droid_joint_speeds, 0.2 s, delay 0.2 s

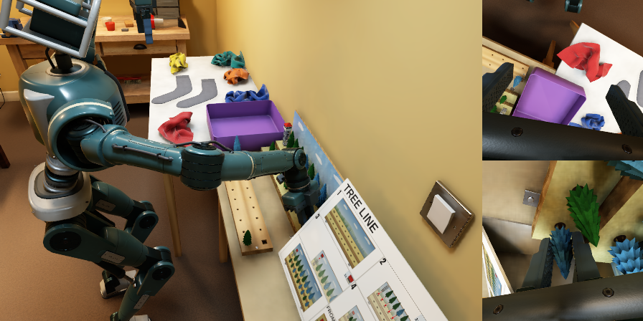R joints 101 52 -123 74 -104 70 -83, 555 -488 43, 14 -42 -90, 94 33 -1, 23. L joints 155 31 -99 99 149 -106 72, 269 104 445, 0 0 -100, 0 100 0, 110. Torso joints 331. Base. Camera 86 -974 758, 35 71 -61, 90 -42 3

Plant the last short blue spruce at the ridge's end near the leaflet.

[0.00, 0.00, 0.00, 0.00, 0.00, 0.00, 0.00, 0.65, 0.00, 0.00, 0.00, 0.00, 0.00, 0.00, 0.00, 0.00, 0.000, 0.000, 0.000, 0.00]
